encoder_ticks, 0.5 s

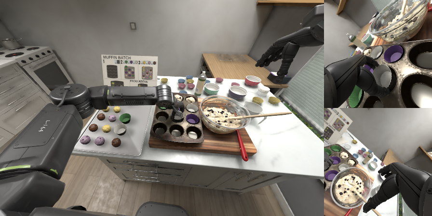R joints 157 59 -126 108 101 -77 43, 477 -278 1292, 0 0 -100, 100 0 0, 81, tips 13 -10 103, 18 89 104, 3 90 105, -11 90 102, -24 88 86. L joints 88 25 -96 100 60 -56 47, 533 -32 1003, 0 0 -100, -79 61 0, 59, tips 13 -4 105, 20 -75 105, 5 -75 105, -8 -34 49, -18 -34 44. Torso joints 765. Base. Camera 135 7 1438, 71 8 -70, 11 -99 0
3831,2719,617,3273,3203,1177,2533,81,13,-10,103,18,89,104,3,90,105,-11,90,102,-24,88,86,3050,2328,959,3186,2735,1412,2588,59,13,-4,105,20,-75,105,5,-75,105,-8,-34,49,-18,-34,44,765,0,0,2048

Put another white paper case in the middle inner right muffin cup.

3831,2719,616,3273,3203,1177,2533,81,13,-10,103,18,89,104,3,90,105,-11,90,102,-24,88,86,3039,2328,955,3183,2722,1418,2591,61,13,-3,105,20,-76,105,5,-77,105,-8,-33,49,-18,-33,44,765,0,0,2048
